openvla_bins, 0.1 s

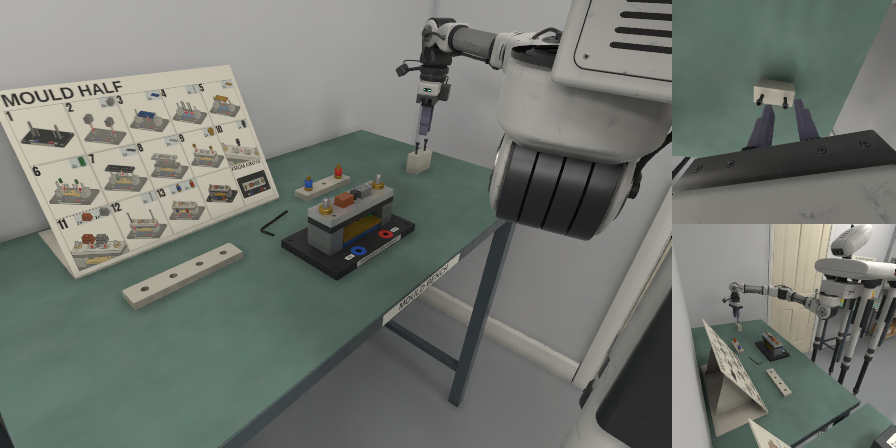R 231 -248 1048, -4 86 50, 37 -45 81, 29. Base. Camera 418, 4 -86 -51

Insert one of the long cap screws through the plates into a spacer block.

128 134 131 128 128 128 66 128 128 128
